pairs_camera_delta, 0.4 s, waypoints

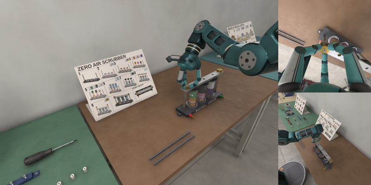R 226 -36 708, 7 84 54, 83 -35 44, 20, tips 0 -19 152, 16 9 151, -16 9 152. Base. Camera 1336, -8 -84 -53

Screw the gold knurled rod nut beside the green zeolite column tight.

position x=+0 y=-1 z=-1 rotation rx=+1.5 ry=+18.5 rz=+11.7 grip=-16 thumb thumb_x=+0 thumb_y=+23 thumb_z=-13 index index_x=-27 index_y=-16 index_z=-19 middle middle_x=+27 middle_y=-16 middle_z=-19 | base forward=+0 left=+0 turn_left=+0.0
